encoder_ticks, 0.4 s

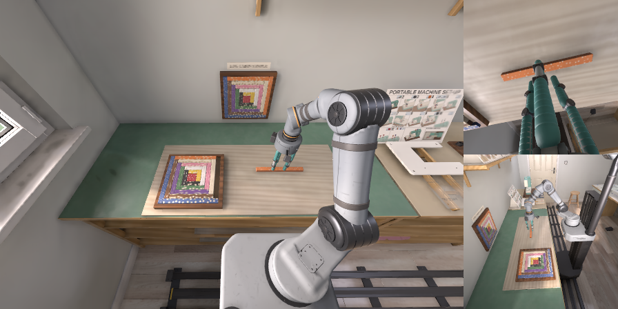R joints 56 -66 29 109 -12 49 -34, 493 -63 857, 0 1 -100, 51 -86 -1, 48. Torso joints 689. Base. Head 0 50. Camera 16 168 1518, 64 0 -77, 0 -100 0
2682,1296,2375,3290,1915,2608,1664,48,689,0,0,2048,2048,2622

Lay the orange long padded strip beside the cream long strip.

2696,1303,2380,3297,1913,2594,1651,48,689,0,0,2048,2048,2622
